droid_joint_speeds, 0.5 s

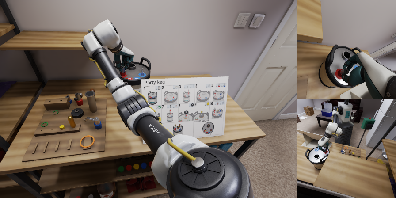R joints 61 29 67 -17 -107 55, 541 -563 235, 1 1 -100, 10 -100 -1, 14, tips 15 33 124, 24 62 125, 6 62 125, -10 41 57, -22 40 52. Torso joints 282. Base. Head -56 38. Camera 84 -76 609, 38 -65 -65, -83 -56 7

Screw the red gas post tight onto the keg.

[-0.02, 0.02, 0.05, 0.04, 0.01, -0.06, 0.82, -0.003, -0.022, 0.005, 0.001, 0.013, 0.002, -0.001, 0.012, 0.003, 0.000, 0.000, 0.000, -0.001, 0.000, 0.000, 0.000, 0.000, 0.000, 0.000, 0.00, 0.00]
